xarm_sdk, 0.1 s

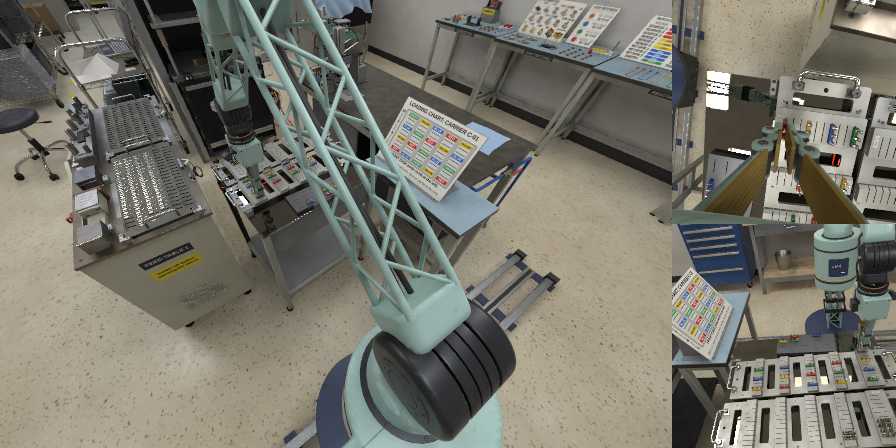R 863 -2 78, 0 0 -100, 100 7 0, 6. Camera 43 167 795, 53 -36 -77, -56 -83 0
arm.set_servo_cartesian([863.3, -2.0, 78.1, -179.9, -0.1, 93.8])
arm.set_gripper_position(31)

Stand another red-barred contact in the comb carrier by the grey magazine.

arm.set_servo_cartesian([866.0, -1.5, 76.1, -180.1, -0.1, 93.8])
arm.set_gripper_position(0)
